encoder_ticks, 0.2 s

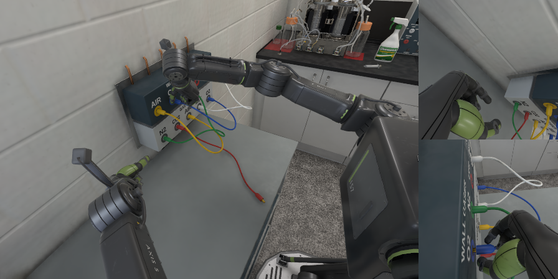R joints 102 12 -83 47 57 -112 163, 665 -223 286, 60 -6 -80, -51 -79 -33, 13, tips 14 28 124, 16 68 125, 6 43 72, -10 41 61, -22 39 56. L joints 109 42 -107 83 -57 35 -90, 622 84 283, 5 -96 -27, -77 -21 60, 17, tips 15 -24 124, 15 -69 125, 7 -43 74, -10 -40 66, -21 -39 59. Torso joints 413. Base. Camera 306 370 694, 28 -69 -66, -94 -35 -4
3214,2188,1106,2578,2700,772,3898,13,14,28,124,16,68,125,6,43,72,-10,41,61,-22,39,56,3289,2528,828,2994,1402,2444,1018,17,15,-24,124,15,-69,125,7,-43,74,-10,-40,66,-21,-39,59,413,0,0,2048

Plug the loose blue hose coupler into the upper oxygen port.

3196,2266,1107,2752,2675,795,3955,12,15,27,124,15,66,125,6,44,73,-10,41,63,-22,40,57,3290,2528,828,2994,1402,2444,1018,17,15,-24,124,15,-69,125,7,-43,74,-10,-41,65,-21,-39,59,413,0,0,2048
